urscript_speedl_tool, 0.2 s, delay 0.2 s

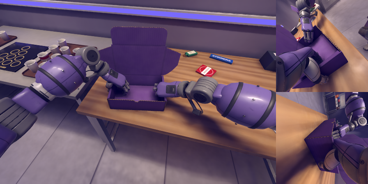R 120 448 388, 3 74 67, -100 -1 6, 4, tips 14 38 123, 20 57 124, 4 58 123, -12 58 122. L -103 452 388, -11 99 10, -99 -11 5, 47, tips 15 -17 124, 20 -81 125, 4 -76 125, -13 -74 121. Base. Head 0 49. Camera 474, 0 76 65, 100 0 0

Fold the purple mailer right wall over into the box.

speedl(in_tool([0.006, 0.003, 0.005, 0.00, 0.00, 0.00]), a=5) # right
rq_move(255) # right
set_thumb([-0.001, -0.031, 0.017]) # right
set_index([0.001, 0.019, 0.006]) # right
set_middle([0.003, 0.011, 0.007]) # right
set_ring([0.000, 0.000, 0.000]) # right
speedl(in_tool([0.000, 0.000, 0.000, 0.00, 0.00, 0.00]), a=5) # left
rq_move(136) # left
set_thumb([0.000, 0.000, 0.000]) # left
set_index([0.000, 0.000, 0.000]) # left
set_middle([0.000, 0.000, 0.000]) # left
set_ring([0.000, 0.000, 0.000]) # left
set_base([0.000, 0.000, 0.00])
set_head([0.00, 0.00])
